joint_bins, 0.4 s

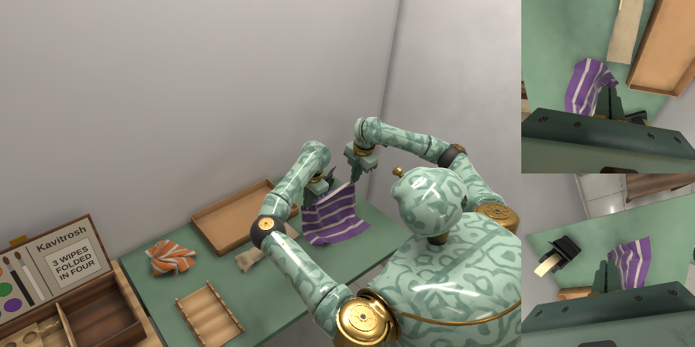R joints 98 41 -66 98 132 -135 13, 568 -223 152, 12 1 -99, -99 -1 -12, 2. L joints 109 7 -80 77 127 -121 22, 570 -11 151, 11 -1 -99, 99 1 11, 2. Torso joints 199. Base. Camera -165 651 1087, 64 -42 -64, -58 -82 -4

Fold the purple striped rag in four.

119 107 133 84 111 129 100 0 117 111 134 77 115 129 91 0 128 128 128 128
